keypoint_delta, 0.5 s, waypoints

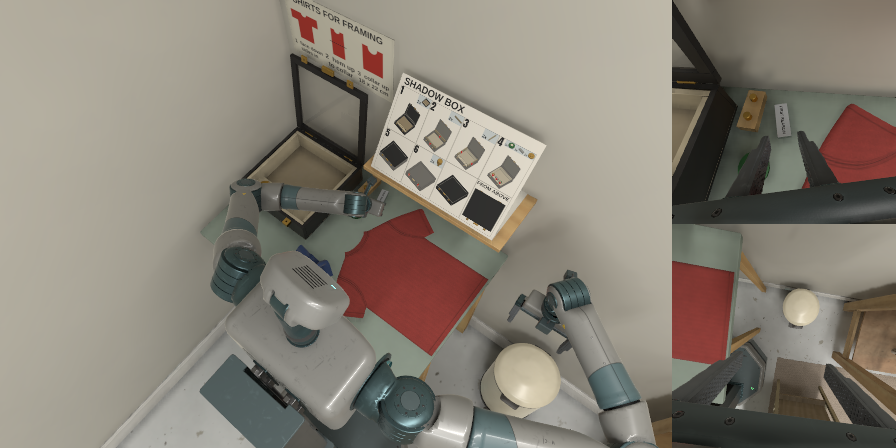R 412 1286 381, 0 100 0, 78 0 -63, 128. L 10 1490 930, 24 82 52, 90 0 -43, 43. Base. Camera 1565, -8 87 49, 100 9 0

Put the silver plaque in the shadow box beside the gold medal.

R500500500500500500500500500 L523546555501500502501499502 B500500500
